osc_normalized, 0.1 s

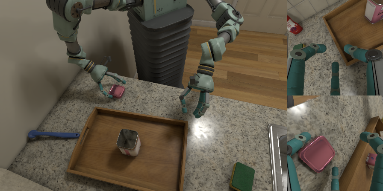R 314 -420 61, 52 52 -68, 86 -36 37, 112, tips 0 -64 147, 56 32 147, -56 32 147. L 667 -214 159, 52 -59 -62, -69 -72 11, 44, tips 0 30 147, 26 -15 146, -27 -15 147. Camera 878 -477 730, -54 19 -82, 44 89 -8

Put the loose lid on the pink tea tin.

[0.000, -0.004, -0.038, 0.000, 0.000, 0.000, -0.58, 0.000, 0.000, 0.000, 0.000, 0.000, 0.000, 0.000, 0.000, 0.000, 0.000, 0.000, 0.000, 0.000, 0.000, 0.000, 0.38, 0.000, 0.000, 0.000, 0.000, 0.000, 0.000, 0.000, 0.000, 0.000]
